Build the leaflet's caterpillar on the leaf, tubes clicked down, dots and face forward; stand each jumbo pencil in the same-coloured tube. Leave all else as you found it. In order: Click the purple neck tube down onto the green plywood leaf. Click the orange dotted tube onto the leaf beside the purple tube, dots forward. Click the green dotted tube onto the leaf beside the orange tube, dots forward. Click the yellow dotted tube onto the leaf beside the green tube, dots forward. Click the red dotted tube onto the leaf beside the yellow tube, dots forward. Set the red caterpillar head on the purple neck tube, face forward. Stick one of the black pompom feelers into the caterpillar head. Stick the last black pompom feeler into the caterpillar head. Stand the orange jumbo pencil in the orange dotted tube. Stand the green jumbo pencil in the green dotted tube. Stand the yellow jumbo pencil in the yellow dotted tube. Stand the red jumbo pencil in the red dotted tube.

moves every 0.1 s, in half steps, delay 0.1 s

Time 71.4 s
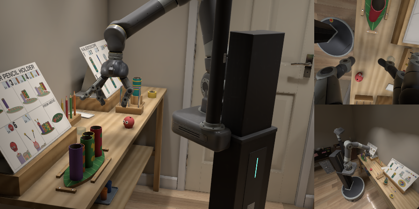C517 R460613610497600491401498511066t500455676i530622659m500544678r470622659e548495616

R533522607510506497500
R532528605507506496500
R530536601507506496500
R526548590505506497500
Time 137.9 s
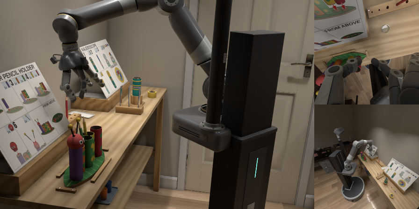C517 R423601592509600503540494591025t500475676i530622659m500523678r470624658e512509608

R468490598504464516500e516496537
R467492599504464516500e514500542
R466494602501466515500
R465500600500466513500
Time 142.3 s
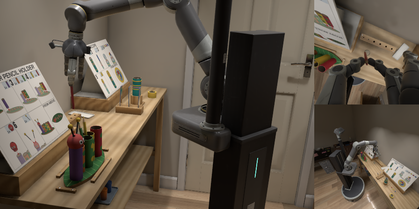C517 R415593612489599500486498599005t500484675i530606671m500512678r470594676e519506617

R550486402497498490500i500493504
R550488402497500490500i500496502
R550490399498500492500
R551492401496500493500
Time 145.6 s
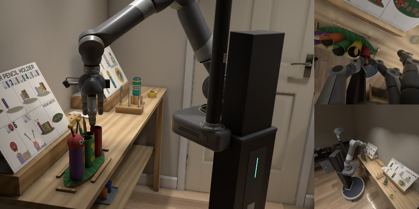C517 R444618563500600501484499599008t500483676i530594676m500514678r470594676e521503603

R500484500t500495500m500504500
R500466500t500494500i500514493m500507500r500514493
R500452500t500496500i500517491r500517491
R500452500i500521488r500521488
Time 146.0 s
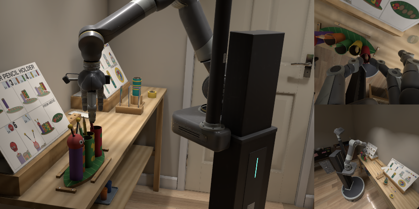C517 R444611563500600501484499599019t500477676i530604672m500520678r470604671e525501602

R500464500i500518487r500515490
R500480500i500513490r500512491
Ri500509493r500509493
hold
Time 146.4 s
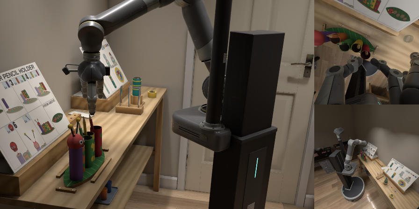C517 R444606563500600501484499599021t500477676i530622659m500521678r470621660e527500602

Rr500503497
R501498502t500495500m500504500
R513482509t500487500m500513500
R528462520t500479500m500521500r500501499
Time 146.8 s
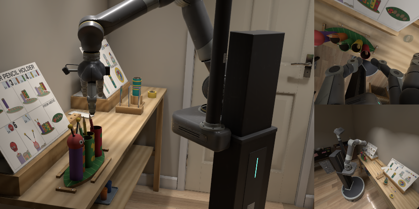C517 R445605564500600501484499599029t500473676i530624657m500525678r470624657e529499602

R541442529t500479500m500521500
R547432532m500514500
R550434533499500498500t500492500
R548444534
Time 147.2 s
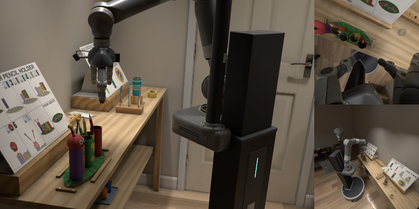C517 R455591571499600501484499599068t500454676i530624657m500545678r470625657e546494599

R538474528499500498500
R527502518
R513510509
hold
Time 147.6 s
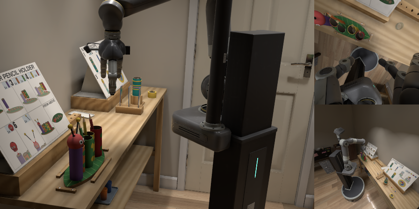C517 R461588575500600500484500599069t500453676i530624657m500545678r470625657e554493596

R501500502
hold
hold
hold
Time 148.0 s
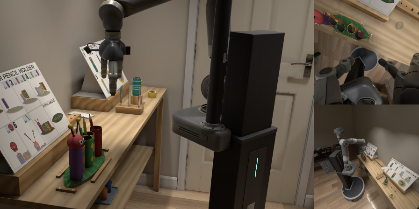C517 R461588575500600500484500599069t500453676i530624657m500545678r470625657e554493596

hold
hold
hold
hold
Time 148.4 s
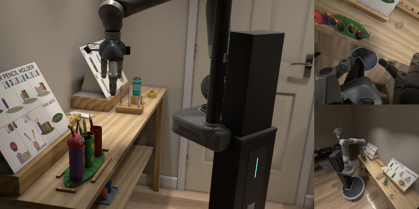C517 R461588575500600500484500599069t500453676i530624657m500545678r470625657e554493596

done
